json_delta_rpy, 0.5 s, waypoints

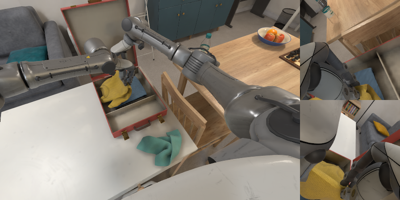R 755 -137 149, 1 6 -100, 19 98 6, 1, tips 17 39 135, 25 56 136, 7 58 137, -11 52 131. L 632 -141 146, -2 7 -100, -24 97 7, 1, tips 16 -38 136, 25 -54 136, 8 -56 136, -11 -52 132. Base. Head -24 53. Camera 125 -31 682, 54 -25 -80, -41 -91 0

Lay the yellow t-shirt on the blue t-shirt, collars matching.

{"right": {"position": {"x": 2.4, "y": -51.5, "z": -51.0}, "rotation": {"roll": 3.1, "pitch": -0.5, "yaw": 0.3}, "grip": 0.00, "thumb": {"thumb_x": 2.4, "thumb_y": 23.2, "thumb_z": -8.7}, "index": {"index_x": -3.5, "index_y": -13.8, "index_z": -6.0}, "middle": {"middle_x": -0.6, "middle_y": -8.6, "middle_z": -4.4}, "ring": {"ring_x": 0.0, "ring_y": 0.4, "ring_z": 0.0}}, "left": {"position": {"x": 2.2, "y": -51.3, "z": -50.3}, "rotation": {"roll": 2.6, "pitch": 0.2, "yaw": -0.1}, "grip": 0.00, "thumb": {"thumb_x": 3.0, "thumb_y": -28.0, "thumb_z": -11.0}, "index": {"index_x": -3.4, "index_y": 15.1, "index_z": -6.9}, "middle": {"middle_x": -1.5, "middle_y": 7.3, "middle_z": -3.4}, "ring": {"ring_x": 0.1, "ring_y": 1.2, "ring_z": -1.0}}, "base": {"forward": 0.0, "left": -0.1, "turn_left": 0.0}}
